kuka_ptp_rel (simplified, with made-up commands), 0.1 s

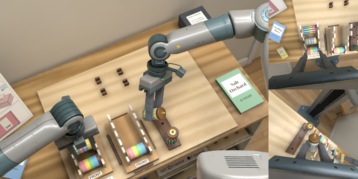R joints 101 28 -106 105 -53 69 40, 474 -30 149, -41 30 -87, -34 83 44, 40. L joints 99 53 -90 132 99 -91 79, 448 237 179, 0 0 -100, 0 -100 0, 54. Torso joints 665. Base. Camera -10 209 1279, 47 -17 -87, -42 -90 -5

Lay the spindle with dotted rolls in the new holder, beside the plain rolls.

R: PTP_REL {A1 0.13, A2 -0.35, A3 1.09, A4 1.98, A5 -3.43, A6 -1.73, A7 -3.21}
R: GRIP(35.3)
